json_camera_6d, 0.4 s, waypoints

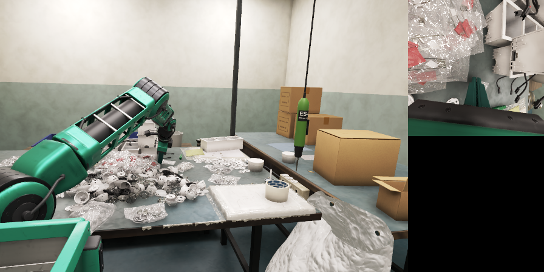R -239 136 1376, -23 74 64, 0 -65 76, 1. Camera 1197, 3 -98 -20
{"arm": {"position": [-0.239, 0.136, 1.376], "rotation": [-0.972, -0.178, -0.151, 0.002, -0.653, 0.757], "gripper": 0.001}}

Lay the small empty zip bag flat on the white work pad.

{"arm": {"position": [-0.184, 0.013, 1.305], "rotation": [-0.972, -0.178, -0.151, 0.002, -0.654, 0.757], "gripper": 0.000}}
